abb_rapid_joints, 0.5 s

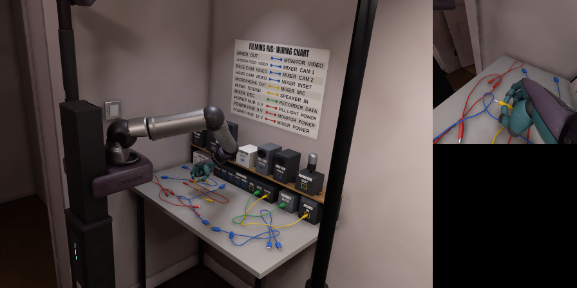R joints 38 78 46 78 -19 73 -87, 454 2 81, -45 -8 -89, -18 98 0, 0, tips 18 38 106, 19 56 108, 7 44 63, -10 41 57, -20 38 54. Torso joints 790. Base. Camera -594 -1186 858, 66 67 -34, 72 -69 5
MoveAbsJ [37.9,78.3,46.4,77.7,-19.3,72.9,-87.0], vmax, fine, tool0;
g_MoveTo 0.0;
Set_thumb [17.9,37.9,105.9];
Set_index [18.7,56.4,108.3];
Set_middle [6.5,44.5,63.1];
Set_ring [-9.8,41.4,57.5];
Set_little [-20.2,38.1,54.0];
Set_torso [789.8];
Set_base [0.0,0.0,0.0];

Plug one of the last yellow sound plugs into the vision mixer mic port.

MoveAbsJ [42.8,59.7,55.6,85.8,-1.2,64.1,-59.2], vmax, fine, tool0;
g_MoveTo 0.4;
Set_thumb [22.0,63.4,85.4];
Set_index [24.7,29.8,86.4];
Set_middle [6.6,44.5,63.2];
Set_ring [-10.0,40.9,57.5];
Set_little [-19.7,37.6,54.2];
